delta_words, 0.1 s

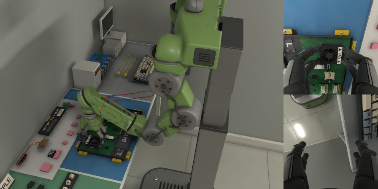R 245 1029 1727, 0 100 0, -87 0 49, 126, tips 18 -74 147, 18 74 147, -18 74 147, -18 -74 147. L -202 1067 1019, 1 100 1, -97 1 25, 55, tips 18 35 147, 18 -35 147, -18 -35 146, -18 35 146. Base. Camera 1109, 1 62 79, 100 -2 0

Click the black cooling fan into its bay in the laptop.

R right 0 tipaway 0r500500500 L right 1 down 4 away 1 tipaway 0 close 14t500486497i500521495m500521495r500479495 B500500500
